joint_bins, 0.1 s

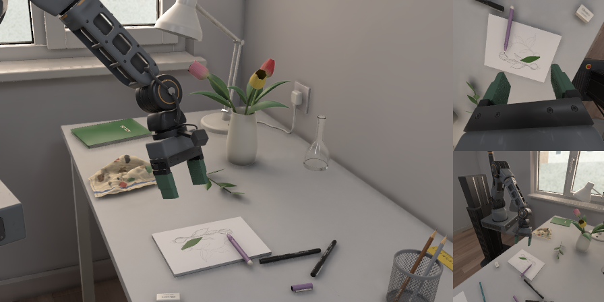R joints 27 27 112 -36 32 82, 449 -260 135, 7 -38 -92, -98 -18 0, 75. Torso joints 462. Camera -94 -1013 621, 60 69 -40, 77 -64 4

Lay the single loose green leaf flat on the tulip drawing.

done
